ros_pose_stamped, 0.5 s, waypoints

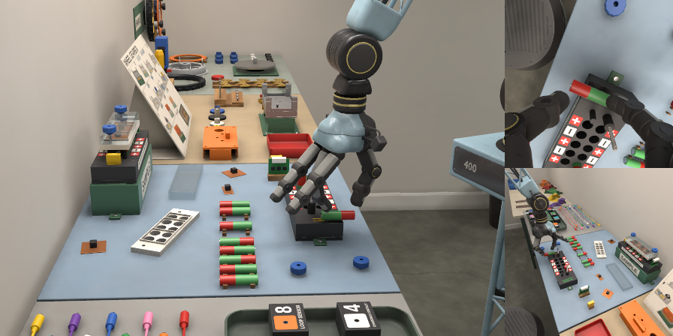R 451 -91 83, 3 0 -100, 100 5 3, 45, tips 0 -37 176, 30 125 157, 0 32 178, -30 125 157. Camera 1043 862 558, -37 -86 -35, -92 39 0
pose: {position: {x: 0.4513, y: -0.0915, z: 0.0827}, orientation: {x: 0.688, y: 0.725, z: 0.008, w: 0.011}}
gripper: {position: 0.0454}
thumb: {thumb_x: 0.0000, thumb_y: -0.0366, thumb_z: 0.1761}
index: {index_x: 0.0303, index_y: 0.1249, index_z: 0.1568}
middle: {middle_x: 0.0000, middle_y: 0.0320, middle_z: 0.1780}
ring: {ring_x: -0.0303, ring_y: 0.1249, ring_z: 0.1568}

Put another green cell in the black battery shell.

pose: {position: {x: 0.4403, y: -0.0870, z: 0.0826}, orientation: {x: 0.391, y: 0.920, z: 0.010, w: 0.006}}
gripper: {position: 0.0272}
thumb: {thumb_x: 0.0000, thumb_y: -0.0271, thumb_z: 0.1756}
index: {index_x: 0.0303, index_y: 0.1239, index_z: 0.1568}
middle: {middle_x: 0.0000, middle_y: 0.0224, middle_z: 0.1775}
ring: {ring_x: -0.0303, ring_y: 0.1239, ring_z: 0.1568}
